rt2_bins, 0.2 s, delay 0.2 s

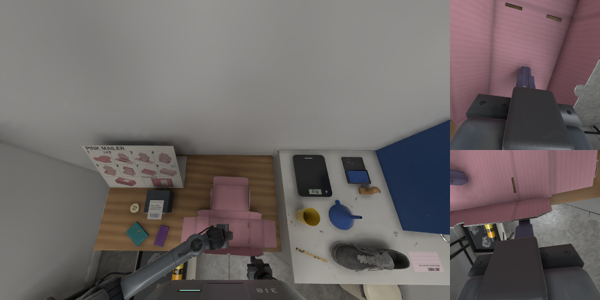R 7 -133 833, 26 10 -96, -1 -99 -11, 0. L 120 -13 818, -1 -26 -96, -100 1 1, 0. Base. Head 0 69. Camera 216 0 1747, 36 0 -93, 0 -100 0

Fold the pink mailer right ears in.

0 153 124 130 128 128 128 254 128 128 128 128 128 128 255 128 128 128 128 128
